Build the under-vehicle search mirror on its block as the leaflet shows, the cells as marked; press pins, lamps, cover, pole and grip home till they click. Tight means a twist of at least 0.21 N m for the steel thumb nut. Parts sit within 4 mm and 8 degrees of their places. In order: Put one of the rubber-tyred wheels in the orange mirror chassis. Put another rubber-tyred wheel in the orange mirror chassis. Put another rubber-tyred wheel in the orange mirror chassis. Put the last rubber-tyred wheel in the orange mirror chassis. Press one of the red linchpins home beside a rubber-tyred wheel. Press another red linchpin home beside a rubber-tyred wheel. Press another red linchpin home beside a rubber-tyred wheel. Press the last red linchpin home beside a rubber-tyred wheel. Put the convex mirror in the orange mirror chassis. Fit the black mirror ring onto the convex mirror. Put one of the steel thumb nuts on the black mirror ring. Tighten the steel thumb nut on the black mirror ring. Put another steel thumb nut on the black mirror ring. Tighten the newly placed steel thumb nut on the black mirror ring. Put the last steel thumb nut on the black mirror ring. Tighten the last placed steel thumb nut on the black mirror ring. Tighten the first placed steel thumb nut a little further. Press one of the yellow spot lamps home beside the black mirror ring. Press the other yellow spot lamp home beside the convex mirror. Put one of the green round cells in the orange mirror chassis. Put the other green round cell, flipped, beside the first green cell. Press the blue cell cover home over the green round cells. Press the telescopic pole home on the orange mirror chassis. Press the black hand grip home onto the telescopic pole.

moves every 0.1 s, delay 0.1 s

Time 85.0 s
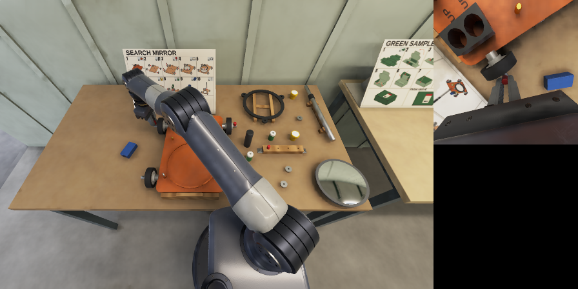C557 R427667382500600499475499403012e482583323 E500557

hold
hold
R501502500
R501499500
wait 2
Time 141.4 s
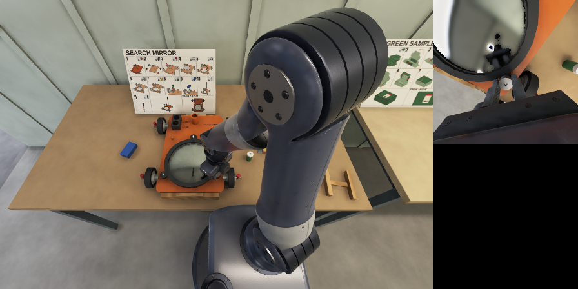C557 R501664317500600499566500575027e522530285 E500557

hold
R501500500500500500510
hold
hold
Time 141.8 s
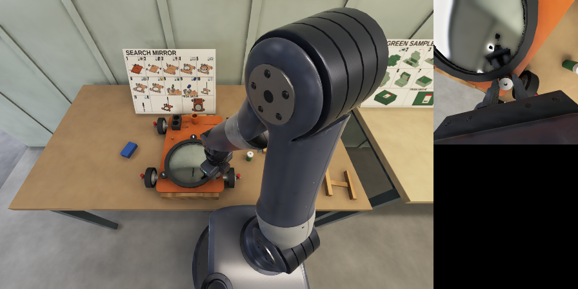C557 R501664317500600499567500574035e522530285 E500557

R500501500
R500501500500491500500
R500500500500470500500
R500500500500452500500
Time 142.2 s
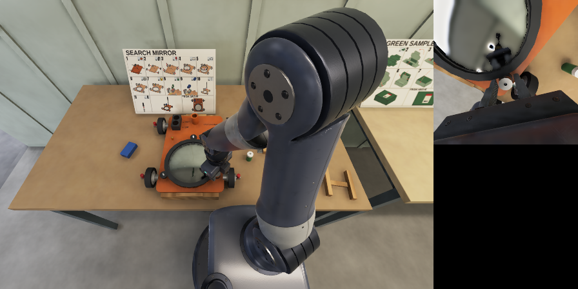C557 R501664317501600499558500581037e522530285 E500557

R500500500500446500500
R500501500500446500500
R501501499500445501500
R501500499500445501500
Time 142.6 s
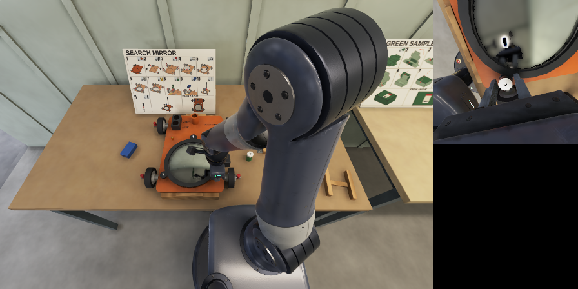C557 R501664317501600500481500598037e522530285 E500557

R500500500500445500500
R500500500500445500500
R500500500499446500500
R501500500500446500500
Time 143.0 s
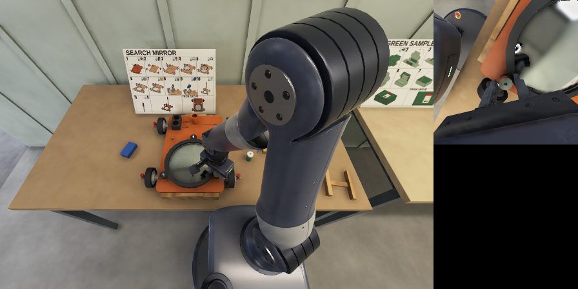C557 R501664317500600500415501553037e522530285 E500557

R500501500500445500500
R500501500500445500500
R500500500500445500500
R501500500500445500500
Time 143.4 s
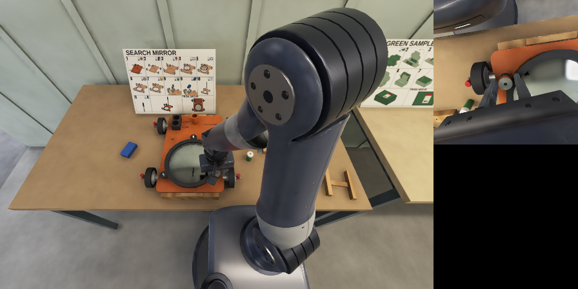C557 R501664317501600500404501474037e522530285 E500557

R501501500499444500500
R501501500499445500500
R500500500500445500500
R500500499500445500500
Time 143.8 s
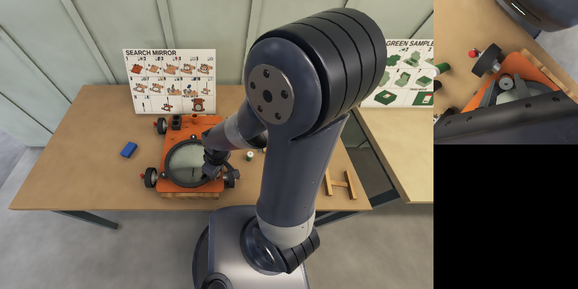C557 R501664317501600499455500411037e522530285 E500557

R500500499500445500500
R501500500500445501500
R501500500500445501500
R500501500500446500500
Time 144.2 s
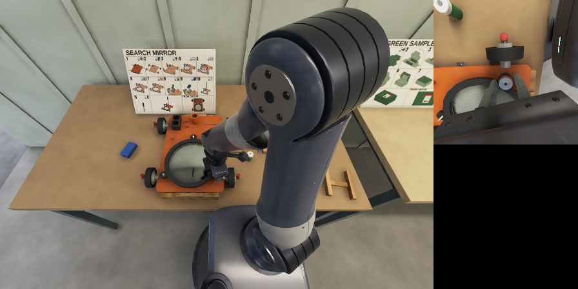C557 R501664317501600499535499406037e522530285 E500557

R500501500500445500500
R500500500500445500500
R500500500500445500500
R500500500500445500500
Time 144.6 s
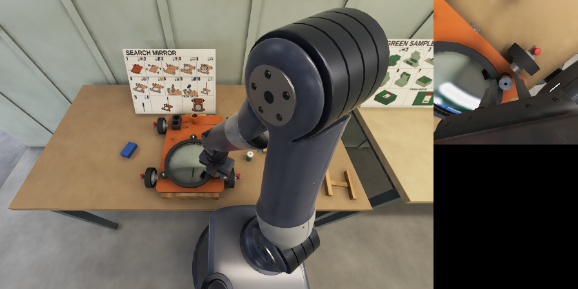C557 R501664317501600500593499463037e522530285 E500557

R501500500500446500500
R501500500500453500500
R500501500500474501500
R500501500500492501463
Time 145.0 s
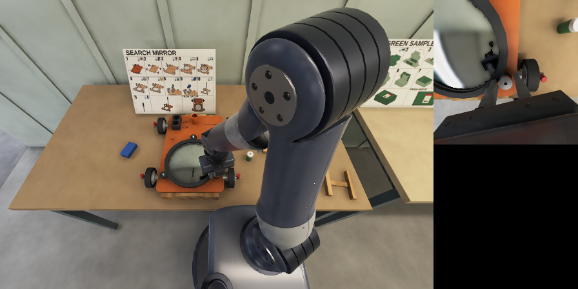C557 R501664317501600500594499533037e522530285 E500557

R501501500500500500500
R500500500
R500500500
hold
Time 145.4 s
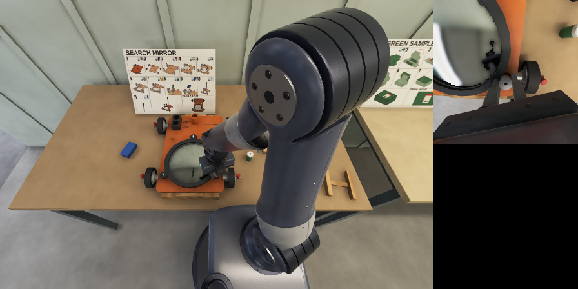C557 R501664317501600500594499535027e522530285 E500557

hold
R500500500500509500500
R500500500500530500500
R500500500500547500500
R500500500500554500500
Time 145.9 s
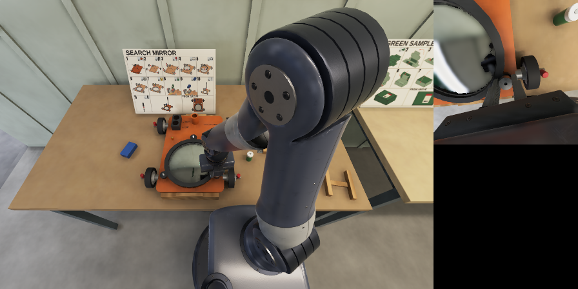C557 R501664317501600500600499506026e522530285 E500557

R500500500500555500500
R500500500500555500500
R500500500500554500500
R500500500500555499500
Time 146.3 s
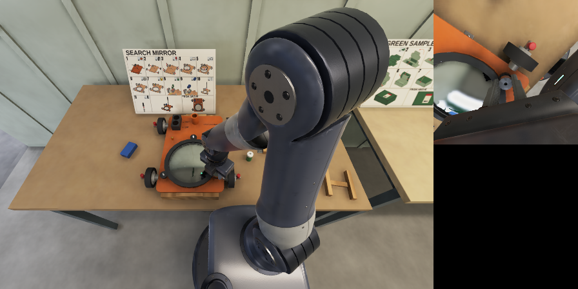C557 R501664317501600500572499431026e522530285 E500557

R500500500500555499500
R500500500500555500500
R500500500500555500500
R500500500500555500500
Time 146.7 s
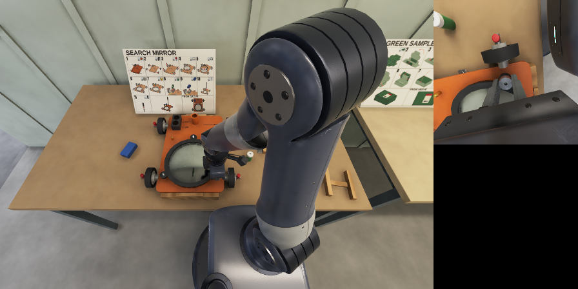C557 R501664317501600499498500400026e522530285 E500557

R500500500500555500500
R500500500500555500500
R500500500500555500500
R500500500501555500500
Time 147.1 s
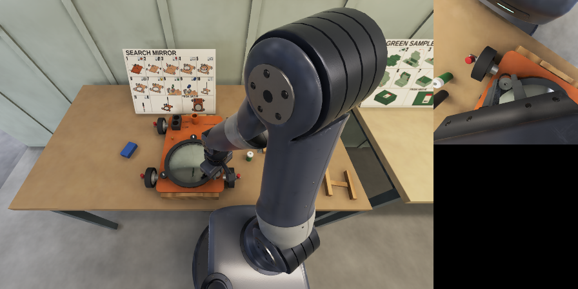C557 R501664317501600499425500434026e522530285 E500557

R500500500501555500500
R500500500500555500500
R500500500500555500500
R500500500500555500500
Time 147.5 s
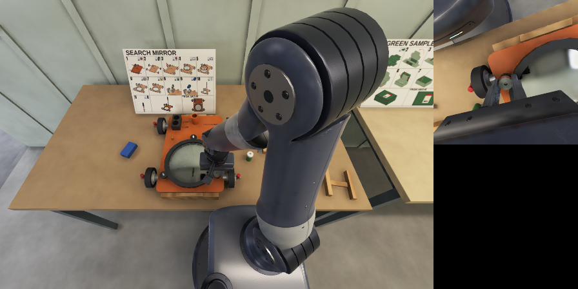C557 R501664317500600499401500510026e522530285 E500557

R500500500500555500500
R500500500500555500500
R500500500500555500500
R500500500500555500500
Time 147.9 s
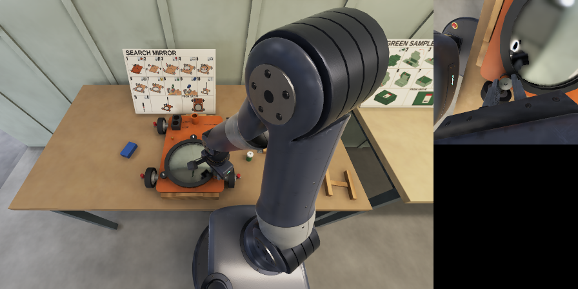C557 R501664317500600500441500580026e522530285 E500557

R500500500500555499500
R500500500500555499500
R500500500500556500500
R500500500500555500500
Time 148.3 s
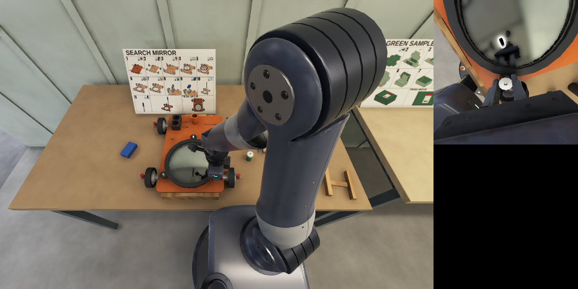C557 R501664317501600500519500598026e522530285 E500557

R500500500500546500500
R500500500500525500500
hold
hold
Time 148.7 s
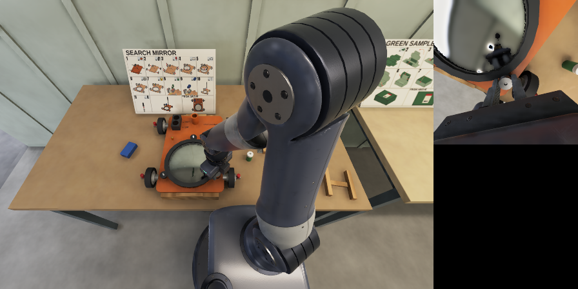C557 R501664317501600499566500575026e522530285 E500557

R500500500500500500510
hold
hold
hold
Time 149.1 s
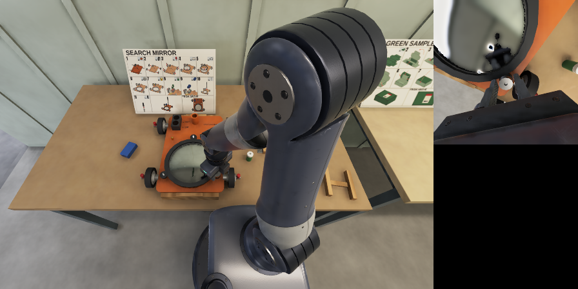C557 R501664317501600499566500575036e522530285 E500557

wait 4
R501501499
hold
hold
R506485501501497500500
R514472503500491500503
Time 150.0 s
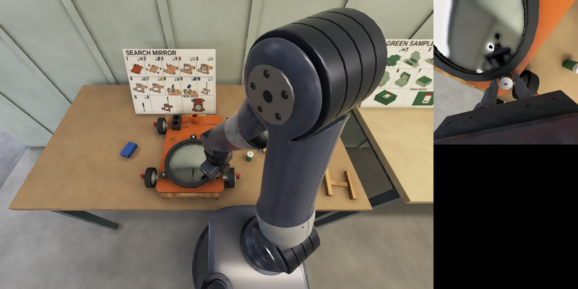C557 R501664317501600499566500575036e522530285 E500557

R530478505500480501500
R546491508500469501500
R554500509500464500500
R555504509500463499504
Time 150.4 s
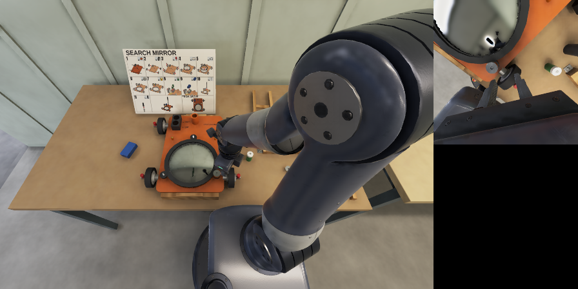C557 R513656319500600500542501591039e532527276 E500557

R555507509500462499500
R556509509500462500500
R556511509500462500500
R555512509500463499504
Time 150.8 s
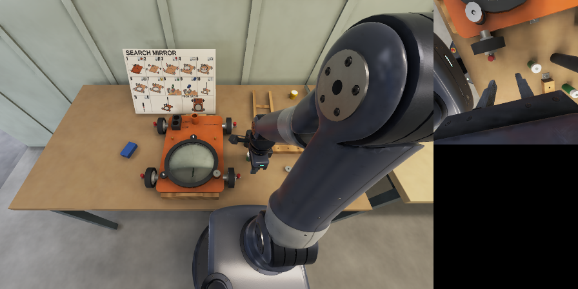C557 R537658323499600499487501599043e539527279 E500557

R556514510501462499500
R555516509501463499500
R551517508500466499500
R547519508500469499503
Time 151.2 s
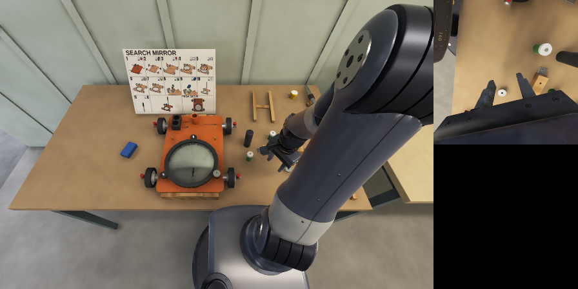C557 R560663327499600499437500578047e548530289 E500557

R535519506500476499500
R523518504500484499500
R511512502500492499500
hold
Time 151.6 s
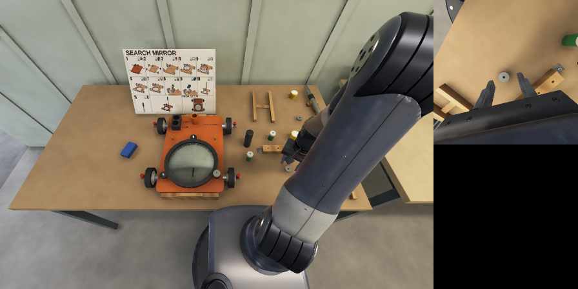C557 R575671330499600499414500550050e559536298 E500557

hold
hold
hold
R501511499501500500500
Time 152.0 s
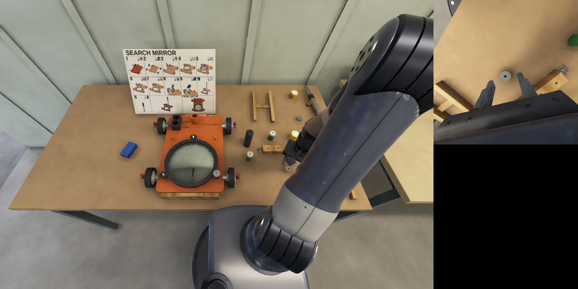C557 R576672330500600498413500548050e560536299 E500557

R501521499
R501522499
R500517500
R500510500
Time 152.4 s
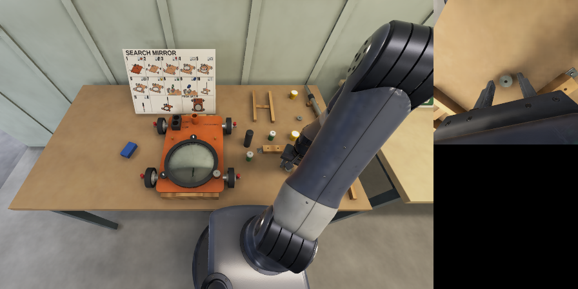C557 R576679330499600499413500548050e563540304 E500557

hold
hold
R500500500500500500460
hold
hold
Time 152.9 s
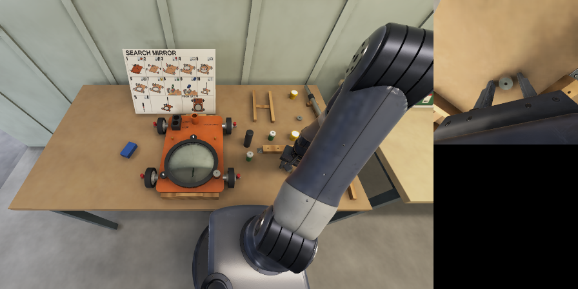C557 R576681330499600499413500548049e564542306 E500557

hold
hold
hold
hold
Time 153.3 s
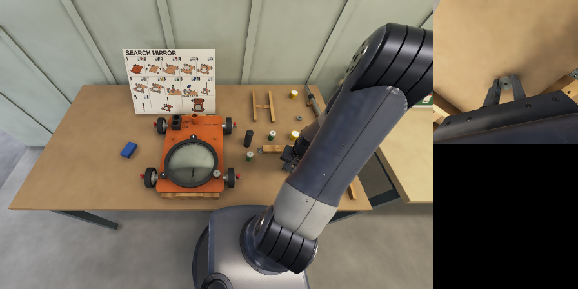C557 R576681330499600499412500548025e564542306 E500557

hold
R494488501500494499500
R488477503500487499500
R479476506500477500500
R472482508500469501500
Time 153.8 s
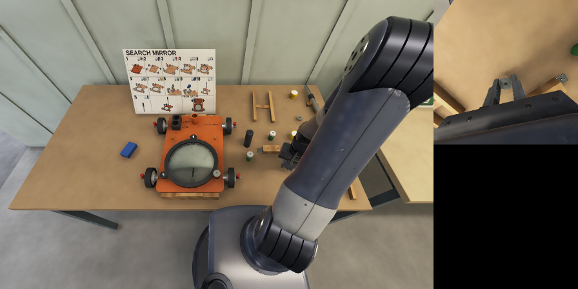C557 R572674331501600499407501536025e560538303 E500557

R468486509500465500500
R468488510500464500500
R468488510500464501500
R469489510500465501500
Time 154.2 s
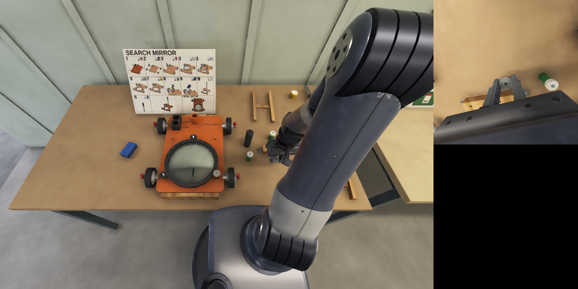C557 R559668335501600499401501484025e550534298 E500557

R468490510500464501500
R468491510500464501500
R468491510500464501500
R468492510500464500500
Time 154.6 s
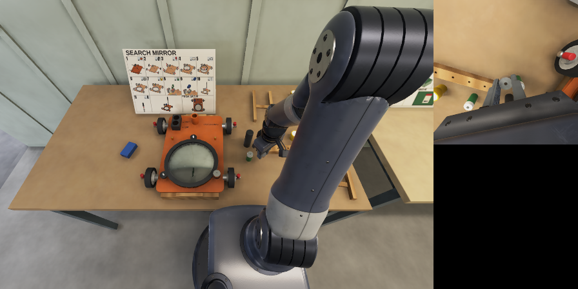C557 R545664339500600499424500435025e543533296 E500557

R469492510500464500500
R468492510500464501500
R468492509500464501500
R468493510500464501500
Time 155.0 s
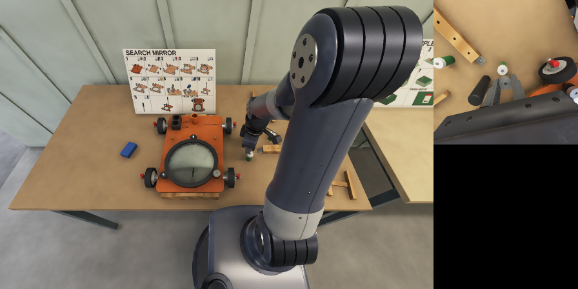C557 R531660344501600499469500405025e536532295 E500557

R469493510500465501500
R469493510500465501500
R469494510500464501500
R469494509500464500500
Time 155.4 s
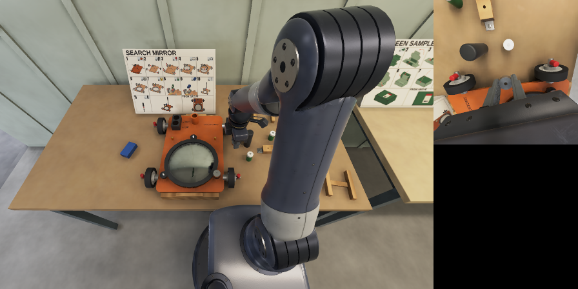C557 R517657348500600499523499403025e531533296 E500557

R468494510500464500500
R468494510500464501500
R468495510500464501500
R469495509500465501500
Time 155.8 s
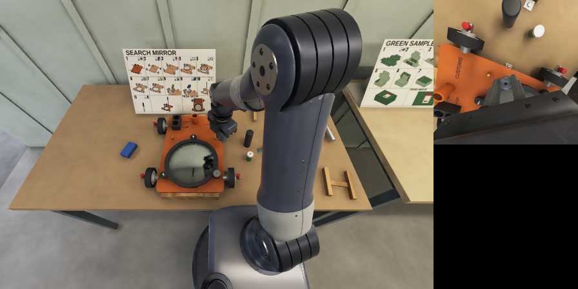C557 R503654352501600499570499429025e525534298 E500557

R468496509500464500500
R469497510500464501500
R468498510500464501500
R469498510500465501500
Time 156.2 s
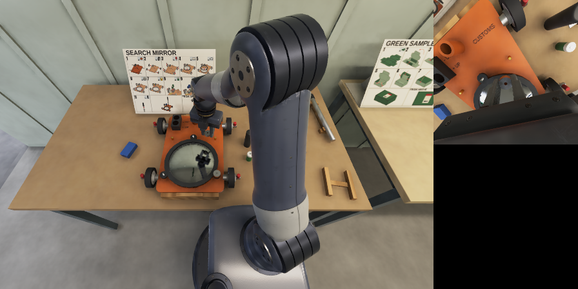C557 R489653356501600499597499476025e519537300 E500557

R471500509500467500500
R475502508500470500500
R481505506500478501500
R486507504500485501500
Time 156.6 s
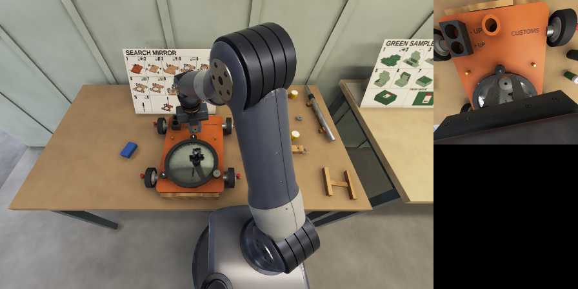C557 R477653360502600499597499522025e512541304 E500557

R493505502501492501500
hold
hold
R501500500500500500500
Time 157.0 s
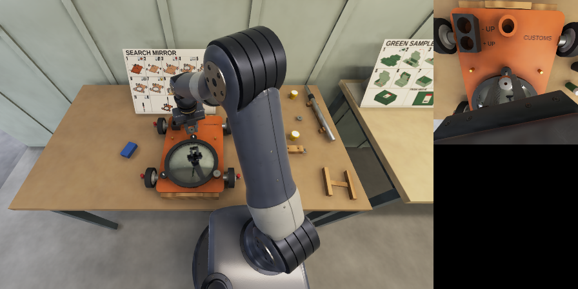C557 R475654361501600499595500532025e510543306 E500557

R501502500
R501510500
R501518500
R501518500
R501514500
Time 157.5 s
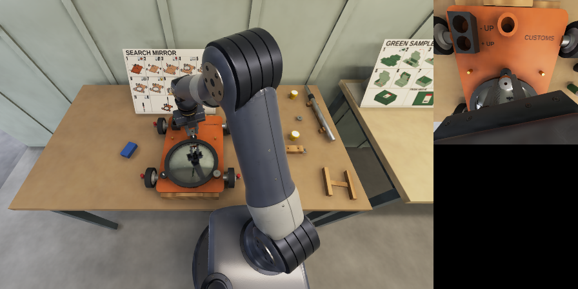C557 R475658361501600499595500533025e509544307 E500557

R501507500
hold
hold
R500504500
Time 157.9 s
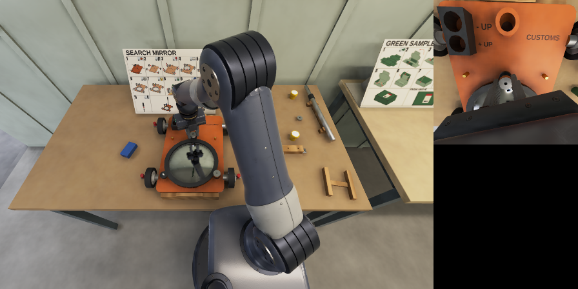C557 R475662361501600499595500533025e508546309 E500557

R500506500500500499500
R500504500
R500502500500504500500
R500502500500523500500
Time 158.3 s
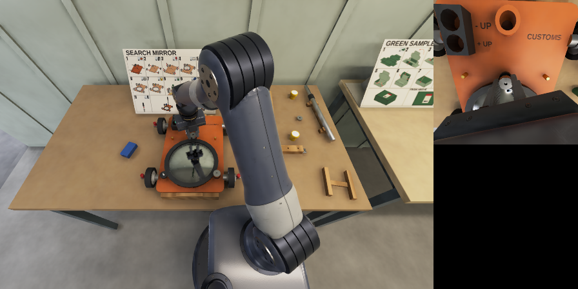C557 R475664361501600499595499533025e508547310 E500557

R500502500500543500500
R500502500500553500500
R500502500500556500500
R500502500500556500500
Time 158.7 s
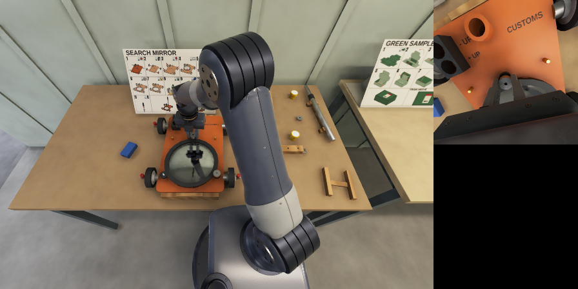C557 R475664361501600499598499480025e508547310 E500557

R500502500500556500500
R500502500500555499500
R500502500500556499500
R500502500500556500500
